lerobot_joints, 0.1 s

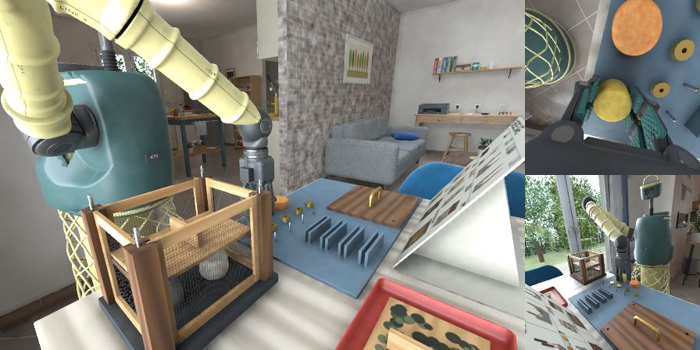R joints 127 20 47 115 -65 -53 -6, 633 -8 34, 1 -1 -100, 98 -18 1, 47. Torso joints 489. Base. Camera 970 -546 328, -49 82 -29, 86 50 -3
{"j1.pos": 126.7, "j2.pos": 19.9, "j3.pos": 47.0, "j4.pos": 114.9, "j5.pos": -65.4, "j6.pos": -53.5, "j7.pos": -6.1, "grip.pos": 42, "t1.pos": 489.1, "forward.pos": 0.0, "left.pos": 0.0, "turn_left.pos": 0.0}

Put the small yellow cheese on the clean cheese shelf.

{"j1.pos": 128.5, "j2.pos": 20.6, "j3.pos": 47.8, "j4.pos": 115.1, "j5.pos": -63.5, "j6.pos": -54.9, "j7.pos": -7.1, "grip.pos": 38, "t1.pos": 489.3, "forward.pos": 0.0, "left.pos": 0.1, "turn_left.pos": 0.0}
